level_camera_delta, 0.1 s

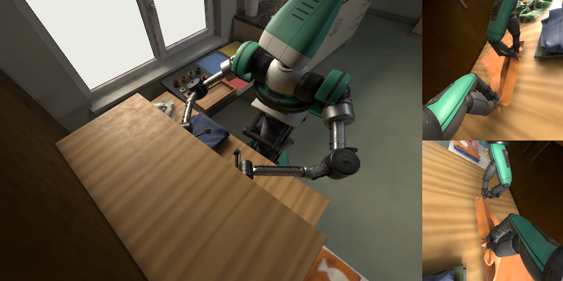R -119 848 438, 0 100 0, 22 0 -98, 0, tips 14 36 125, 22 51 126, 3 52 126, -11 45 120, -28 48 109. L -12 844 327, 0 100 0, 100 0 8, 0, tips 14 -39 125, 22 -50 125, 5 -50 125, -12 -47 122, -28 -49 109. Base. Camera 949, -5 81 58, 100 6 0

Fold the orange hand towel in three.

R509500494500501500499t508549471i496473485m503485492r500498499l500500500 L510500494500500500500t507455472i496526486m500513493r500500500l500500500 B500500500
